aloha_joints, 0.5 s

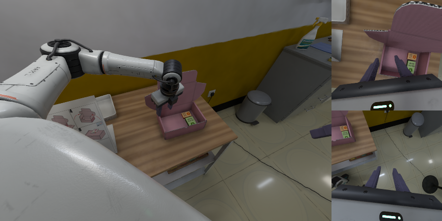R joints 103 55 -93 105 86 -81 24, 530 -248 1053, 34 6 -94, 44 -89 10, 44. L joints 83 46 -96 104 -111 87 -51, 488 265 892, 15 22 -96, 93 -37 7, 58. Torso joints 395. Base. Head 32 49. Camera 137 41 1362, 56 35 -75, 52 -85 0
[1.453, 0.806, -1.668, 1.815, -1.945, 1.526, -0.889, 0.45, 1.800, 0.954, -1.615, 1.839, 1.508, -1.411, 0.426, 0.35, 0.395, 0.000, 0.000, 0.000, 0.551, 0.848]

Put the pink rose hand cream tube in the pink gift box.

[1.500, 1.184, -1.683, 2.101, -1.915, 1.558, -0.676, 0.41, 1.804, 0.953, -1.613, 1.838, 1.511, -1.417, 0.426, 0.35, 0.393, 0.000, 0.000, 0.000, 0.549, 0.848]
